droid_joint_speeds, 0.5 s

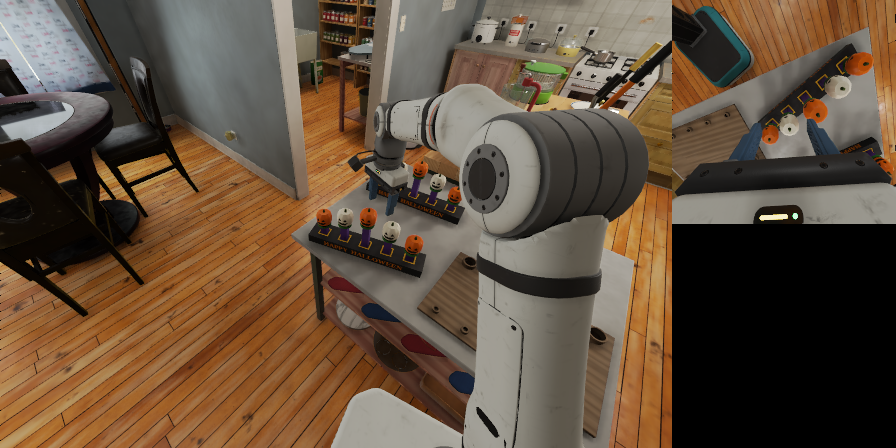R joints -35 27 85 0 67 68, 529 329 290, 1 0 -100, 54 84 0, 64. Torso joints 551. Base. Camera -5 187 745, 63 33 -70, 46 -89 0

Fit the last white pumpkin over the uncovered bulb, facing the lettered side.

[-0.02, 0.00, 0.09, 0.00, -0.09, 0.02, 0.42, 0.000, 0.000, 0.000, 0.000]
